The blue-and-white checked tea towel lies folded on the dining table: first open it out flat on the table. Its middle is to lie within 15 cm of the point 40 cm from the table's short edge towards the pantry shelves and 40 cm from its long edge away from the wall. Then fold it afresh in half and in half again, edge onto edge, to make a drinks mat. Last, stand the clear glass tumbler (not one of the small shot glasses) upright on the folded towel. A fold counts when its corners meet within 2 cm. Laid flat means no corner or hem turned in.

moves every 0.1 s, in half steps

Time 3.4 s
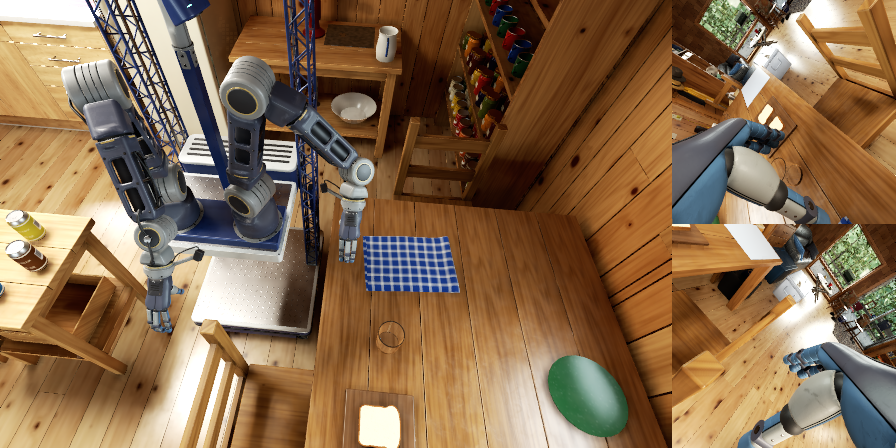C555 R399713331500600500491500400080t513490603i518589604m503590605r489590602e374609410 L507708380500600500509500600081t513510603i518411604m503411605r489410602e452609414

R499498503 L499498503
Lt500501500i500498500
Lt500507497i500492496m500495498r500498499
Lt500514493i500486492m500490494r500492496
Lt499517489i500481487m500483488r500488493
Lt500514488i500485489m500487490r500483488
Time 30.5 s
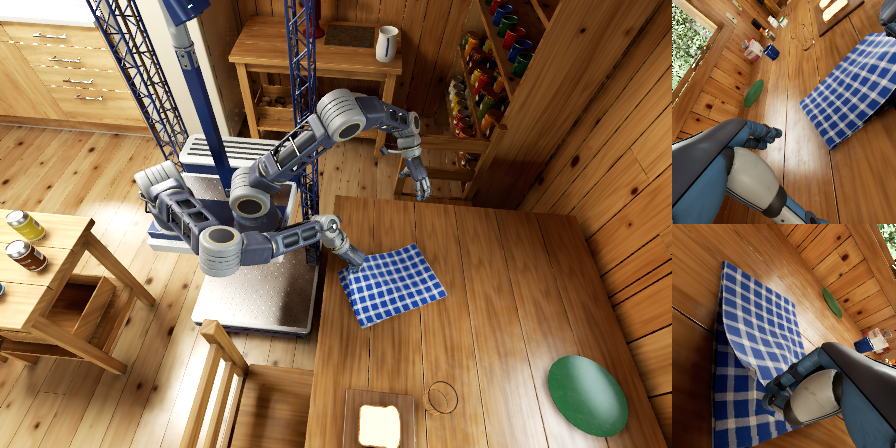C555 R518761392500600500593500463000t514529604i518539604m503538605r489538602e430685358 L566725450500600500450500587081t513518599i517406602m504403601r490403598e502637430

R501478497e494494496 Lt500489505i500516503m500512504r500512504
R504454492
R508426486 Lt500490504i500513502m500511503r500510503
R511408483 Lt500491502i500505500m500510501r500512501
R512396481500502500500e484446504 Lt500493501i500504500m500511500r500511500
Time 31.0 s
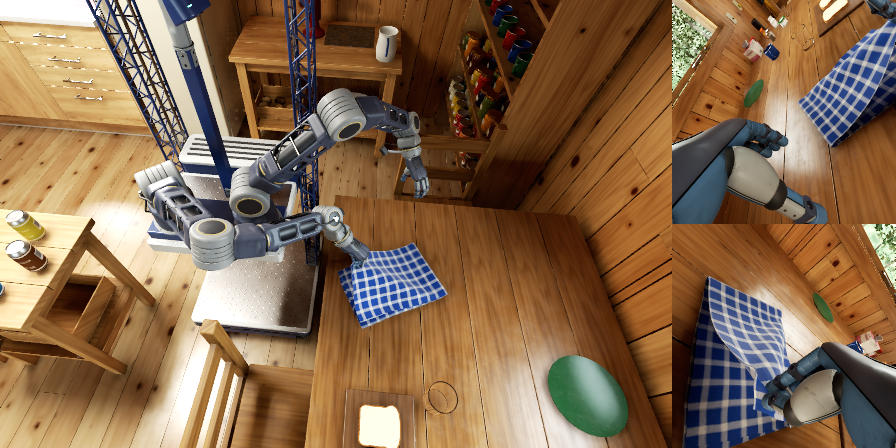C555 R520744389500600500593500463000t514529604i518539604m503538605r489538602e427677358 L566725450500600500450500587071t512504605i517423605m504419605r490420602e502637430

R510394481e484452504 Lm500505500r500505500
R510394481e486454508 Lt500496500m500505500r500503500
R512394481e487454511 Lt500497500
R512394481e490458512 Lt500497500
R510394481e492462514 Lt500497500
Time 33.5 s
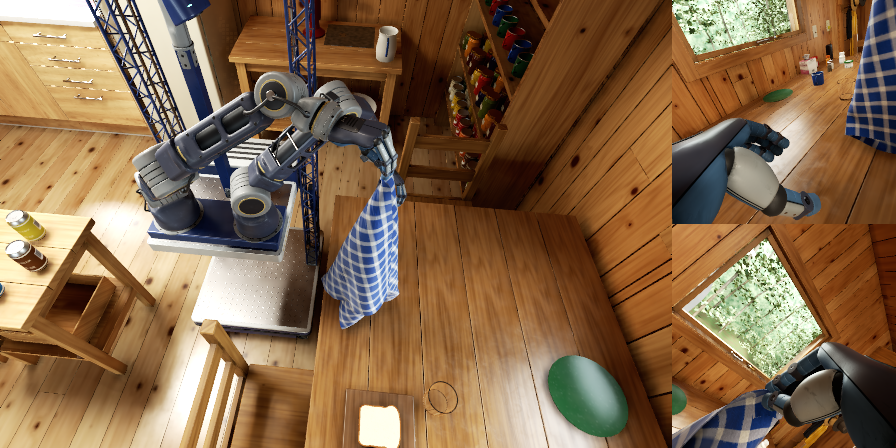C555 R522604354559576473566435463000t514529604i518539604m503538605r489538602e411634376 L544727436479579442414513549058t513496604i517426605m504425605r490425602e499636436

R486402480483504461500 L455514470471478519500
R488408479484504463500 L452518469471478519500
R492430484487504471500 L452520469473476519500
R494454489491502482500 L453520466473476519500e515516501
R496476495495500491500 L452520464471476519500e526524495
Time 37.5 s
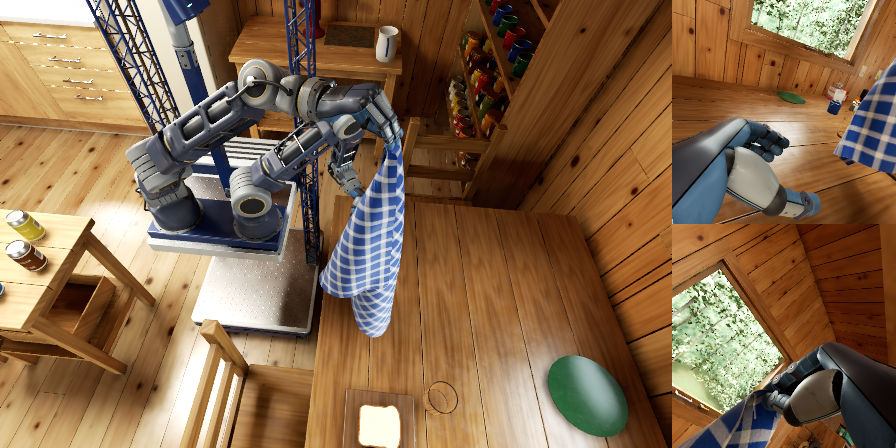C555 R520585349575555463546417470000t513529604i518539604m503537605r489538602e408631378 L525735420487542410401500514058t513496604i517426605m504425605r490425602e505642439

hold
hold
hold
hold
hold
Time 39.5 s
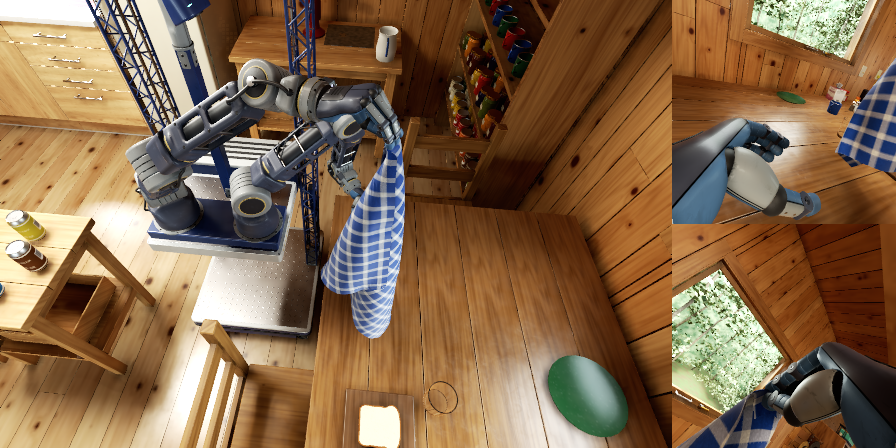C555 R520585349575555463546417470000t513529604i518539604m503537605r489538602e408631378 L525735420487542410401500514058t513496604i517426605m504425605r490425602e505642439

hold
hold
hold
hold
hold
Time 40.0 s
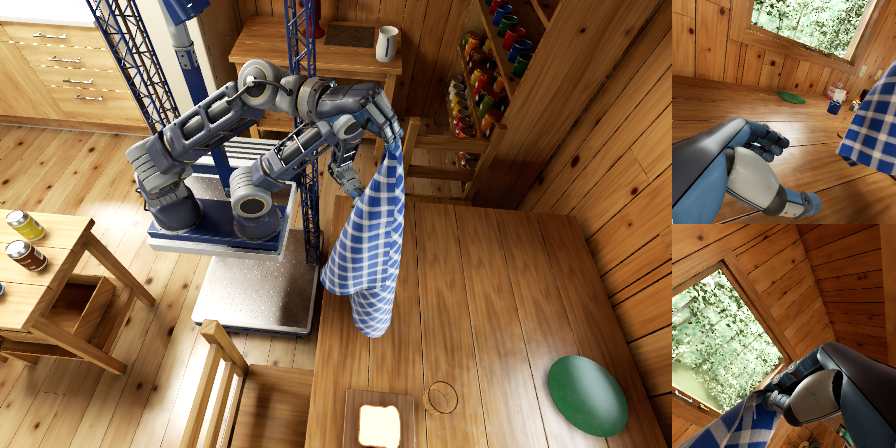C555 R520585349575555463546417470000t513529604i518539604m503537605r489538602e408631378 L525735420487542410401500514058t513496604i517426605m504425605r490425602e505642439

hold
hold
hold
hold
hold
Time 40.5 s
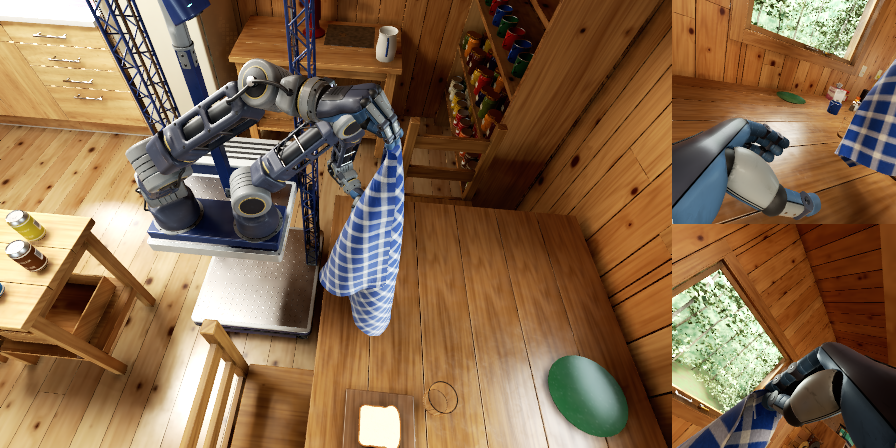C555 R520585349575555463546417470000t513529604i518539604m503537605r489538602e408631378 L525735420487542410401500514058t513496604i517426605m504425605r490425602e505642439

hold
hold
hold
hold
hold
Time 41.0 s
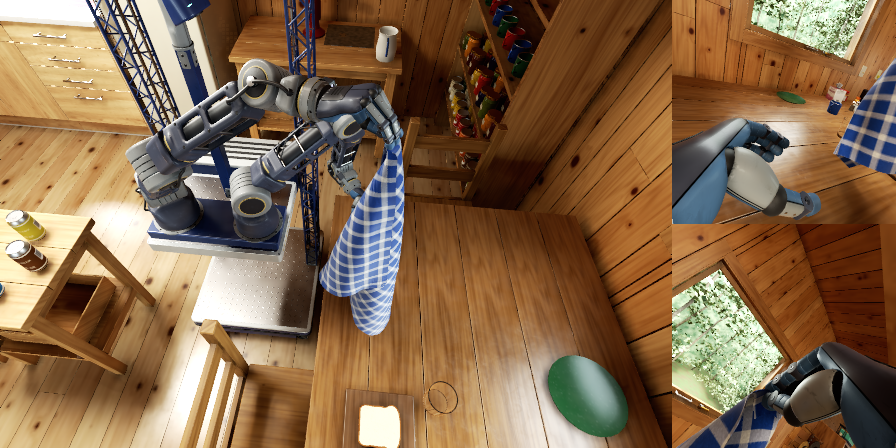C555 R520585349575555463546417470000t513529604i518539604m503537605r489538602e408631378 L525735420487542410401500514058t513496604i517426605m504425605r490425602e505642439

hold
hold
hold
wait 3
R495496498493506505500 Lt500507500i500493500m500493500r500493500
R490496491487514511500 L497498499
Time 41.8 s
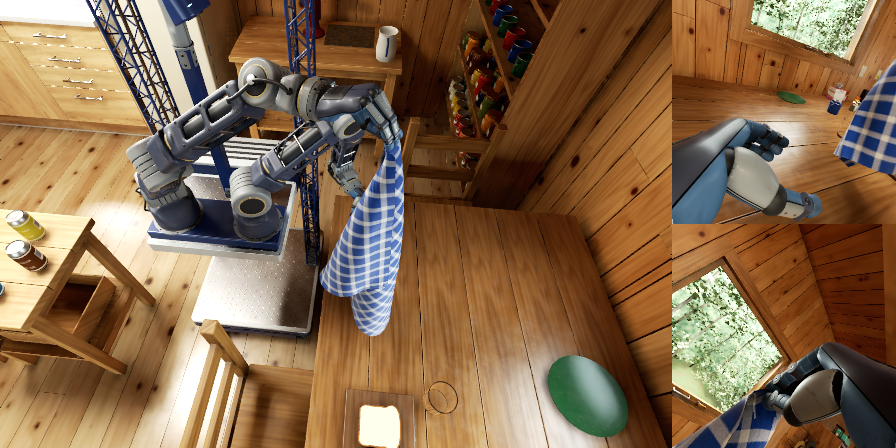C555 R520585348572556459548417471000t513529604i518539604m503537605r489538602e408631378 L525735420487542410401500514065t512500605i517422606m504422605r490421602e505642439

R487494488482520515500 L494502489498500507500
R484494485479522519500 L490504478494498517500
R484494485477522519500 L485508465491498527500
R485496484477522519500 L481510454487498533500
R485496484477522519500 L478510448486498535500
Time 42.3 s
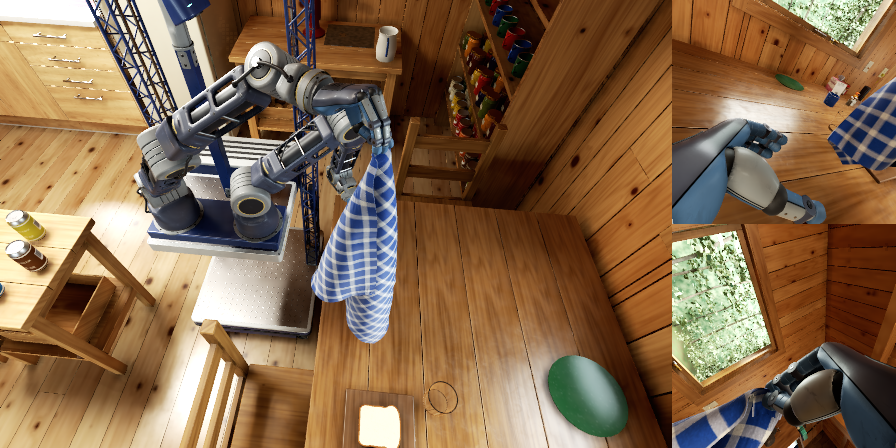C555 R516584342552556436557421477000t513529604i518539604m503537605r489538602e412629385 L521737411481531407403480513072t512503604i517419605m504418605r490418602e506643435

R485496484479522519500 L478512448486498537500
R485496484479524519500 L477512449486498537500
R487496483477524519500 L476510447486498537500
R488498485477522519500 L476510447486498537500
R488500485479522519500 L477512449486496537500
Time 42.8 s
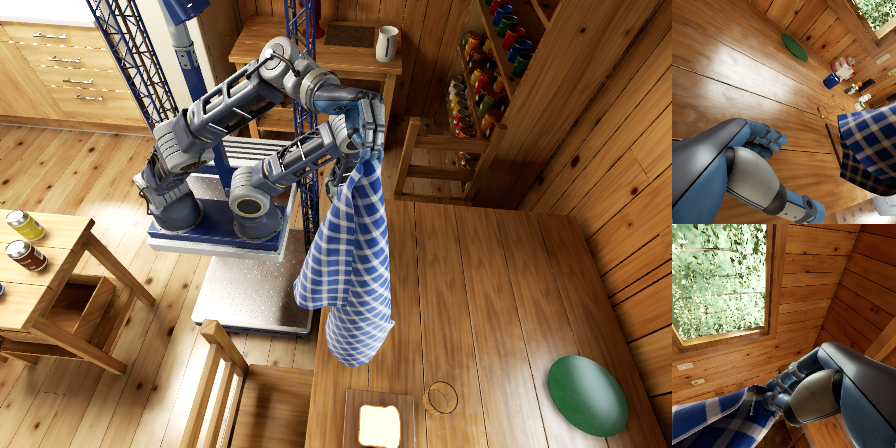C555 R512584337527548417566428479000t513530603i518539605m503538605r489538602e417629391 L514739396475511404416449516072t512503604i517419605m504418605r490418602e509645428

R488498485479522519500 L478512448486496537500
R489498487477522519500 L477512449486498537500
R488500485477522519500 L477512449486498537500
R487500482479522519500 L477510449488498537500
R486502480479524519500 L476510447488498537500
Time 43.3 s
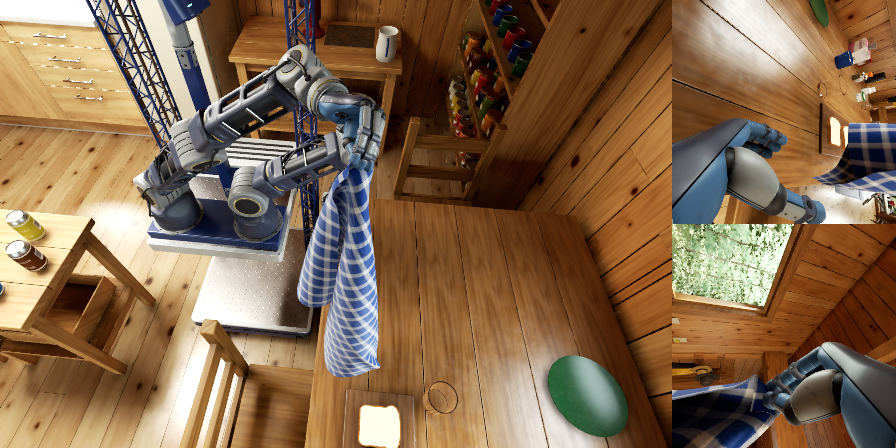C555 R508584331500533406574436478000t514530603i518540605m503538605r489538602e424632395 L508742382477491403438425521072t512503604i517419605m504418605r490418602e513650420

R489504481477524519500 L476512447486498537500
R489504483477522519500 L474512448486498537500
R490506485479522519500t505538476 L474510448486496537500
R492508486479522519500 L474510448486496535500
R495510487479520519500 L477510449486498535500
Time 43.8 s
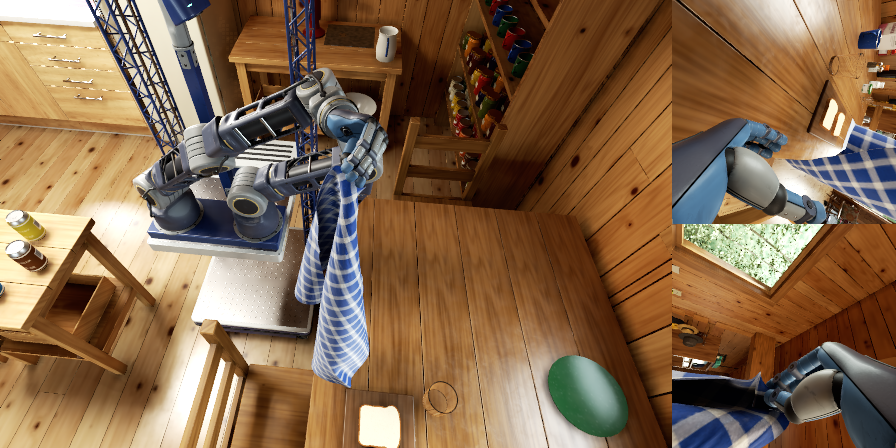C555 R505585326476512404579445473000t514533603i518541605m503537605r489538602e428636395 L502745367486472405466411531072t512503604i517419605m504418605r490418602e517658413

R494510489482516515500e503512486 L474510448486498537500
R493512492489512511500e496506482 L474510448486498537500
R493516494494508507500 L475510450487498535500
R494518496495504504500 L478508453489498532500
R497520499496504501500 L483506466492498524500
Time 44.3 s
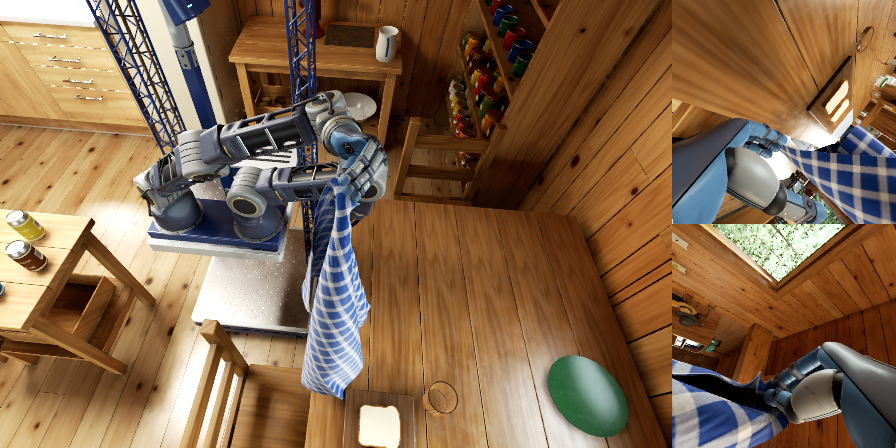C555 R504590323467501406581450471000t514533603i518541605m503537605r489538602e426636390 L496748354499459409495409541072t512503604i517419605m504418605r490418602e521667406

R496518500496504501500 L489502481495498515500
R499510503t505535477
L498498501
hold
R497498503
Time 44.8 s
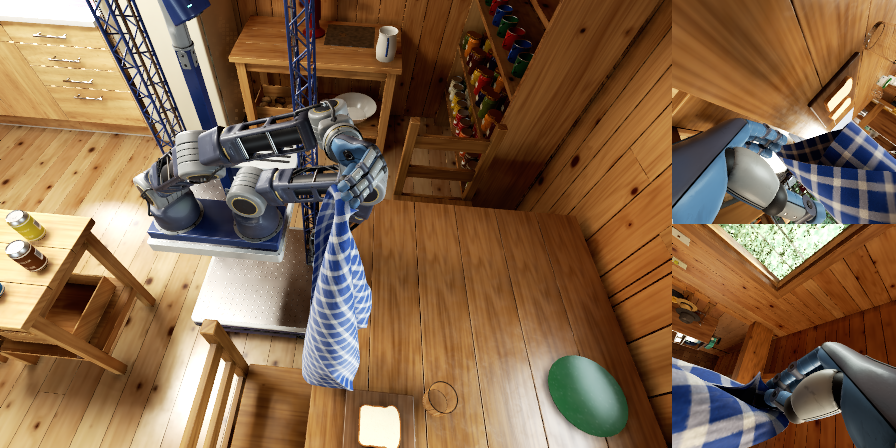C555 R504592323466500406581450471000t514533603i518541605m503537605r489538602e425636389 L495748352502458409499409542072t512503604i517419605m504418605r490418602e521669404

hold
hold
hold
hold
hold
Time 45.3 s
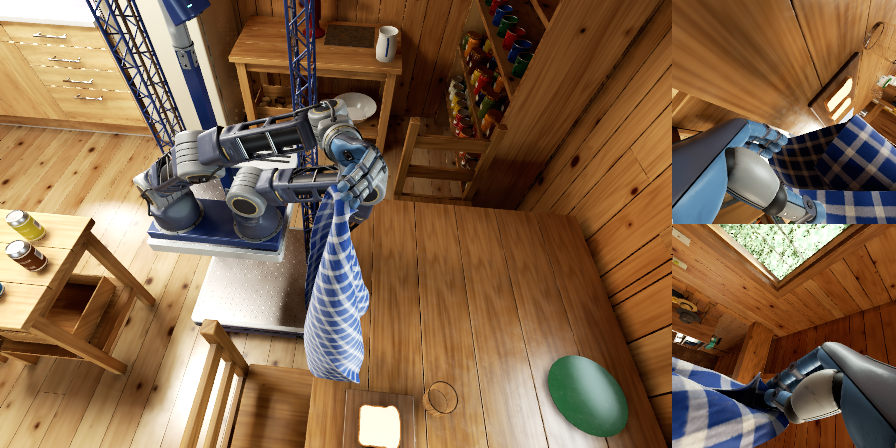C555 R504592323466500406581450470000t514533603i518541605m503537605r489538602e424636389 L495748352502458409499409542072t512503604i517419605m504418605r490418602e521669404

hold
hold
hold
hold
hold
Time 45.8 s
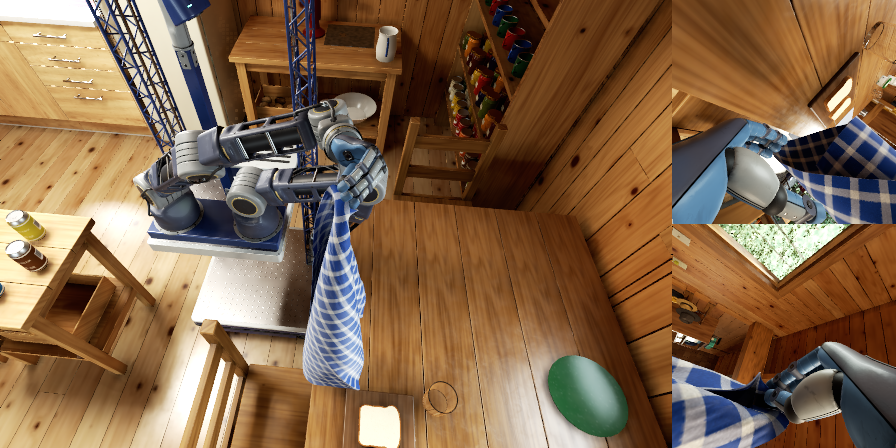C555 R504592323466500406581450470000t514533603i518541605m503537605r489538602e424636389 L495748352502458409499409542072t512503604i517419605m504418605r490418602e521669404

hold
hold
hold
hold
hold
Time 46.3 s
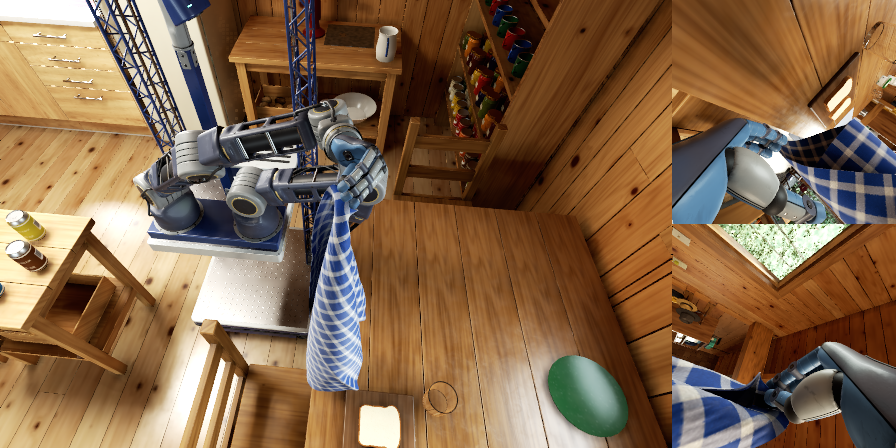C555 R504592323466500406581450470000t514533603i518541605m503537605r489538602e424636389 L495748352502458409499409542072t512503604i517419605m504418605r490418602e521669404

hold
hold
hold
hold
hold
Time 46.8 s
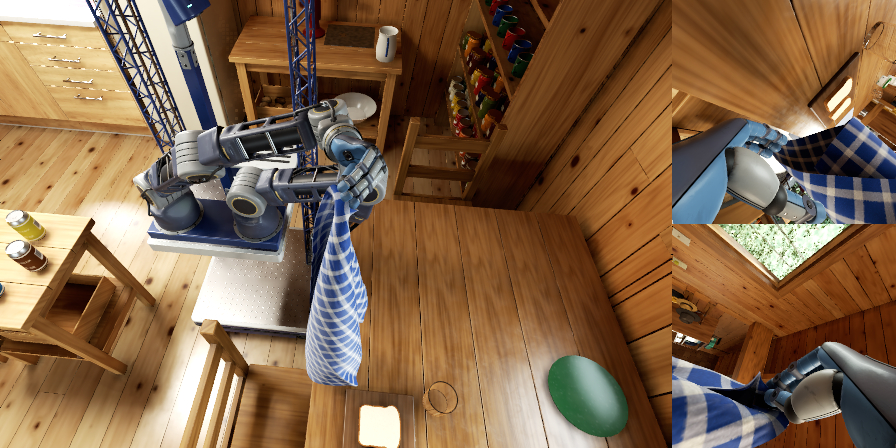C555 R504592323466500406581450470000t514533603i518541605m503537605r489538602e424636389 L495748352502458409499409542072t512503604i517419605m504418605r490418602e521669404

hold
hold
hold
hold
hold
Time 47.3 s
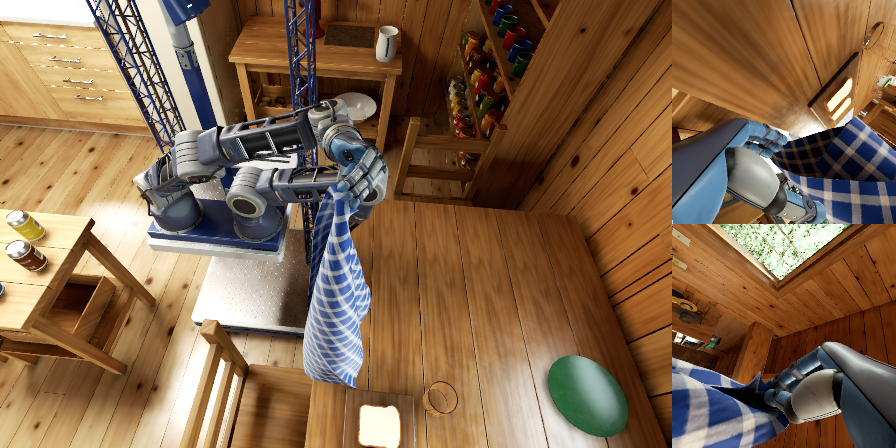C555 R504592323466500406581450470000t514533603i518541605m503537605r489538602e424636389 L495748352502458409499409542072t512503604i517419605m504418605r490418602e521669404

hold
hold
hold
hold
hold
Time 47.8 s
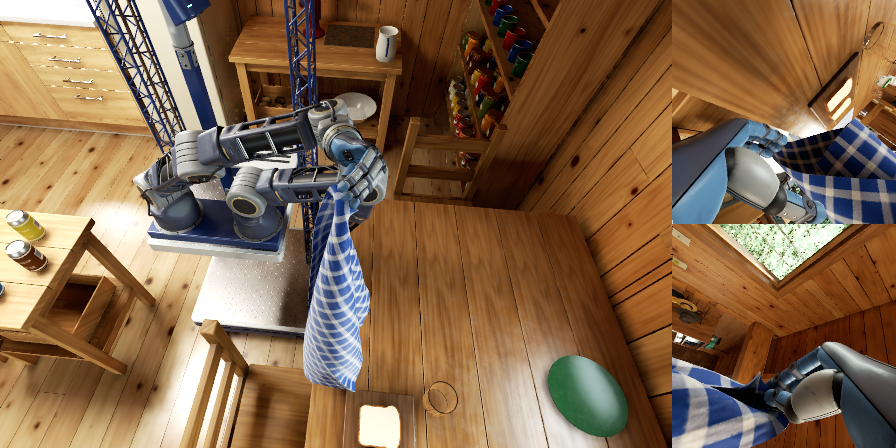C555 R504592323466500406581450470000t514533603i518541605m503537605r489538602e424636389 L495748352502458409499409542072t512503604i517419605m504418605r490418602e521669404

hold
hold
hold
hold
hold
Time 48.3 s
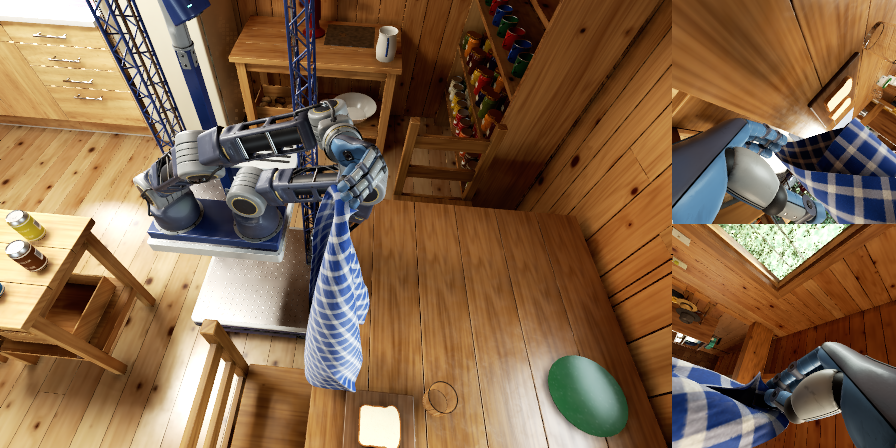C555 R504592323466500406581450470000t514533603i518541605m503537605r489538602e424636389 L495748352502458409499409542072t512503604i517419605m504418605r490418602e521669404

hold
hold
hold
hold
hold
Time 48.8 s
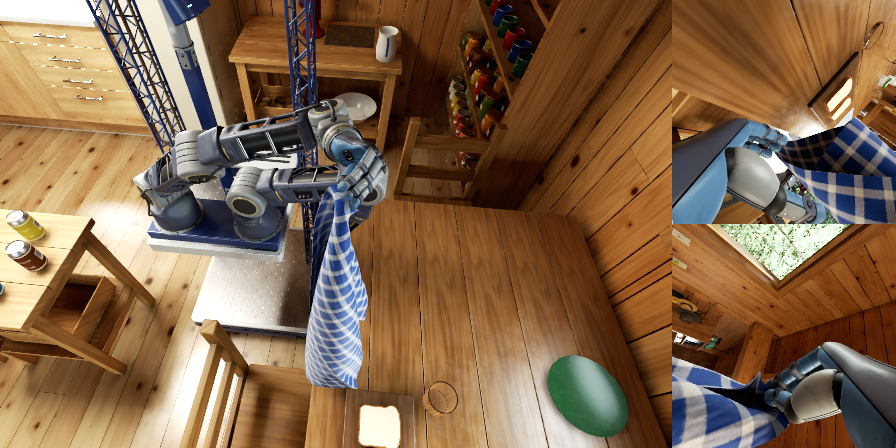C555 R504592323466500406581450470000t514533603i518541605m503537605r489538602e424636389 L495748352502458409499409542072t512503604i517419605m504418605r490418602e521669404

hold
hold
hold
hold
hold
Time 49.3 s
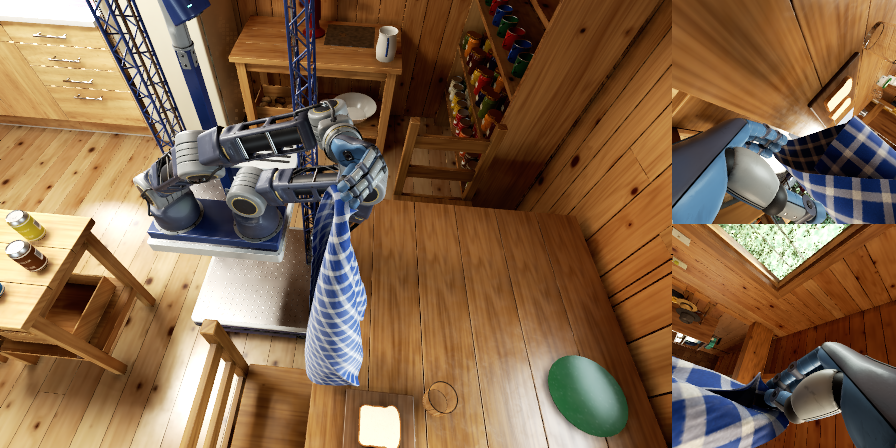C555 R504592323466500406581450470000t514533603i518541605m503537605r489538602e424636389 L495748352502458409499409542072t512503604i517419605m504418605r490418602e521669404

hold
hold
hold
hold
hold
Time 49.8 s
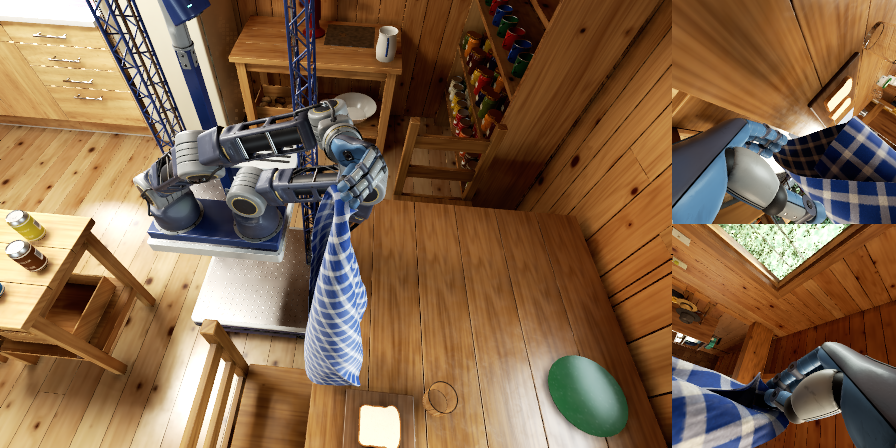C555 R504592323466500406581450471000t514533603i518541605m503537605r489538602e424636389 L495748352502458409499409542072t512503604i517419605m504418605r490418602e521669404

hold
hold
L499498498498502501500t500498500i500501500m500501500r500501500
L504498483492506501500t500489500i500510500m500511500r500511500
L510498464483510500500t500488501i500506501m500504500r500507500
L512498453478512500500t500497500i500503500m500503500r500503500
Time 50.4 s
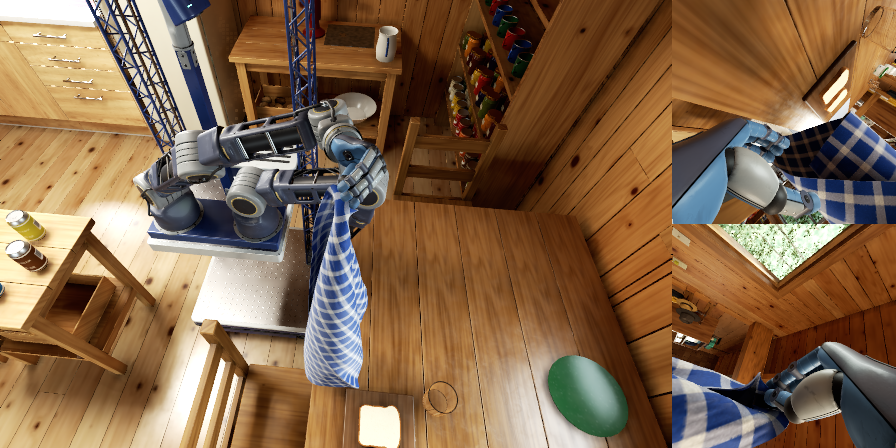C555 R504592323466500406581450471000t514533603i518541605m503537605r489538602e424636389 L497748347497450413502413550056t513494605i517426606m504425605r490425602e522671403

L511496451478512500500t500497500i500503500m500504500r500504500
L508496454485508501500i500501499r500504500e503520484
L503496458492504501500i500503500e500508483
L498496460t501489500i500505500m500503500e496502478
L496496461t502474496i500515499m500507499e493500477
